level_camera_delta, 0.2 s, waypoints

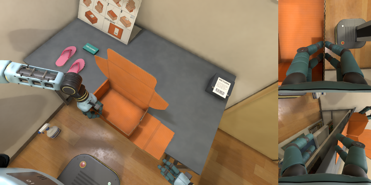R 210 824 -2, -61 52 60, -37 -85 37, 55, tips 19 -36 131, 19 35 131, -19 35 131, -19 -36 131. L -133 741 239, 31 93 -21, -57 0 -82, 0, tips 19 5 130, 19 -7 131, -19 -7 130, -19 5 131. Base. Camera 1564, 9 90 44, 99 -11 0

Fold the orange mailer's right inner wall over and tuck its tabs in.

R481530515500500499501t500500500i500501500m500501500r500500500 L500500500500500500500t500474482i500539468m500537470r500462468 B500500500
